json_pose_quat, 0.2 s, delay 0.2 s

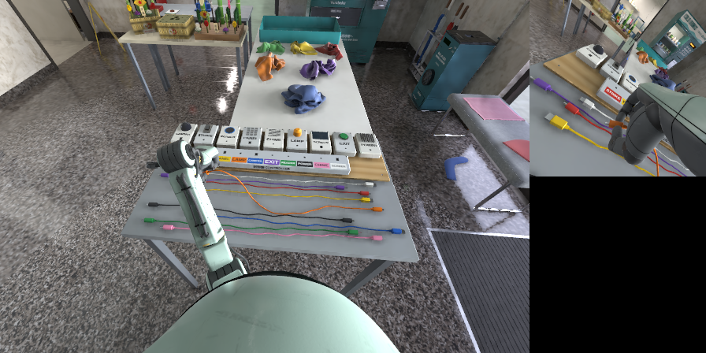R 595 271 61, 4 -4 -100, 100 -4 4, 1, tips 22 41 129, 25 68 131, 8 54 76, -14 52 67. Base. Camera 106 9 678, 63 7 -77, 11 -99 0
{"arm": {"position": [0.595, 0.271, 0.061], "rotation": [0.027, 0.721, 0.692, 0.001], "gripper": 0.001, "thumb": [0.022, 0.041, 0.129], "index": [0.025, 0.068, 0.131], "middle": [0.008, 0.054, 0.076], "ring": [-0.014, 0.052, 0.067]}, "base": [0.000, 0.000, 0.000]}

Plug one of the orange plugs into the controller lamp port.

{"arm": {"position": [0.636, 0.239, 0.078], "rotation": [0.140, 0.709, 0.684, -0.098], "gripper": 0.000, "thumb": [0.024, 0.057, 0.121], "index": [0.027, 0.053, 0.122], "middle": [0.008, 0.054, 0.075]}}
